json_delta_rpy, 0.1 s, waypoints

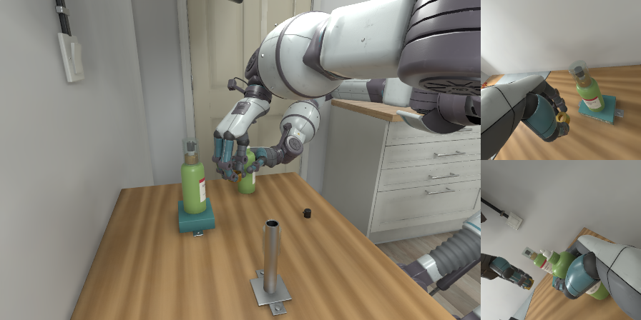R 682 -197 87, 34 94 -5, 94 -35 -4, 6, tips 22 45 151, 30 76 153, 6 66 152. L 735 -57 143, 1 0 -100, -65 -76 0, 22, tips 22 -33 153, 34 -75 155, 9 -77 154. Camera 818 545 390, -15 -93 -34, -99 16 -1

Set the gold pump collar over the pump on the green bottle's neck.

{"right": {"position": {"x": 0.6, "y": 0.4, "z": -2.7}, "rotation": {"roll": -0.5, "pitch": 0.3, "yaw": 0.3}, "grip": 0.00, "thumb": {"thumb_x": 0.6, "thumb_y": 21.4, "thumb_z": -7.7}, "index": {"index_x": -0.8, "index_y": -13.4, "index_z": -4.1}, "middle": {"middle_x": 0.2, "middle_y": -5.4, "middle_z": -2.1}}, "left": {"position": {"x": -37.1, "y": -88.0, "z": 50.0}, "rotation": {"roll": -0.3, "pitch": 0.1, "yaw": 11.7}, "grip": 0.06, "thumb": {"thumb_x": 0.5, "thumb_y": -12.7, "thumb_z": -3.1}, "index": {"index_x": -1.3, "index_y": 7.0, "index_z": -2.1}, "middle": {"middle_x": -0.3, "middle_y": 6.8, "middle_z": -2.5}}}
